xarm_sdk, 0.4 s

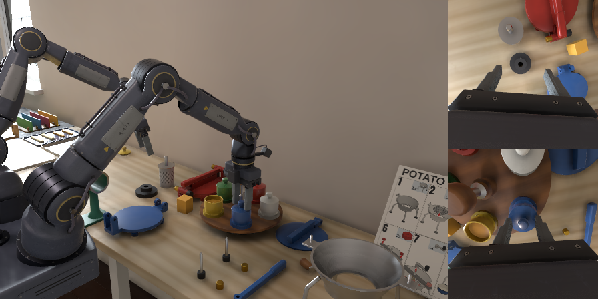R 553 -342 113, -1 0 -100, -17 -99 0, 42. L 547 97 182, 24 -9 -97, -34 -94 0, 80. Base. Camera -332 -1048 687, 71 62 -34, 66 -75 1
right.set_servo_cartesian([552.7, -342.1, 113.4, 179.9, 0.3, -9.8])
right.set_gripper_position(328)
left.set_servo_cartesian([547.4, 97.2, 182.0, 179.8, -15.1, -20.0])
left.set_gripper_position(615)
base.move(0.0, 0.0, 0.0)

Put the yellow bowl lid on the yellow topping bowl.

right.set_servo_cartesian([550.3, -371.0, 177.2, 179.9, 0.2, -9.8])
left.set_servo_cartesian([582.1, 169.2, 172.0, 179.9, -18.6, -14.1])
left.set_gripper_position(352)
base.move(-0.1, -0.1, 0.0)
